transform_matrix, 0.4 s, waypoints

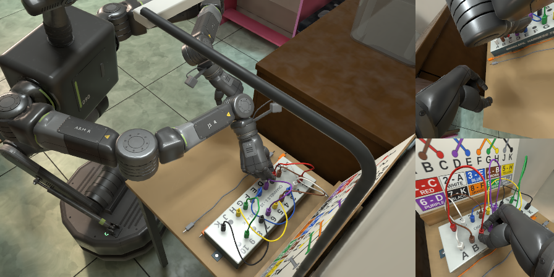R 684 1 81, 50 16 -85, 31 -95 0, 1, tips 14 35 125, 16 56 126, 7 45 62, -10 43 55, -22 42 50. L 488 150 119, 0 0 -100, -100 -5 0, 9, tips 15 -30 125, 15 -63 125, 7 -44 74, -10 -40 66, -22 -39 59. Base. Camera 714 -543 900, -24 57 -79, 92 39 0
right matrix: 0.809 0.307 0.501 0.684 0.262 -0.952 0.160 0.001 0.526 0.002 -0.851 0.081; gripper: 0.001; thumb: 0.014 0.035 0.125; index: 0.016 0.056 0.126; middle: 0.007 0.045 0.062; ring: -0.010 0.043 0.055; little: -0.022 0.042 0.050
left matrix: 0.050 -0.999 0.000 0.488 -0.999 -0.050 -0.002 0.150 0.002 0.000 -1.000 0.119; gripper: 0.009; thumb: 0.015 -0.030 0.125; index: 0.015 -0.063 0.125; middle: 0.007 -0.044 0.074; ring: -0.010 -0.040 0.066; little: -0.022 -0.039 0.059
base: 0.000 0.000 0.000

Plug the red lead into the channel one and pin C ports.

right matrix: 0.812 0.308 0.496 0.683 0.262 -0.951 0.161 0.002 0.522 0.000 -0.853 0.078; gripper: 0.000; thumb: 0.017 0.057 0.116; index: 0.020 0.034 0.116; middle: 0.007 0.045 0.063; ring: -0.011 0.042 0.056; little: -0.022 0.042 0.051
left matrix: 0.050 -0.999 -0.001 0.488 -0.999 -0.050 -0.002 0.150 0.002 0.001 -1.000 0.119; index: 0.015 -0.064 0.126; little: -0.021 -0.039 0.059
